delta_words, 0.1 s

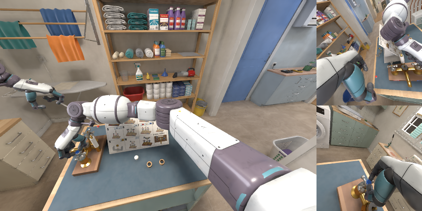R -450 551 317, 0 100 -1, -64 -1 -77, 5, tips 24 38 134, 27 72 136, 9 55 79. L -618 365 494, -1 100 -1, -79 -1 -61, 28, tips 24 -25 134, 25 -92 135, 9 -54 93. Base. Camera 708, 0 59 81, 100 0 0

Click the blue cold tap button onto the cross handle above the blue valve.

R down 5 close 5t502513495i502488494m500499500 L right 0t500501500i499500500m500500500 B500500500
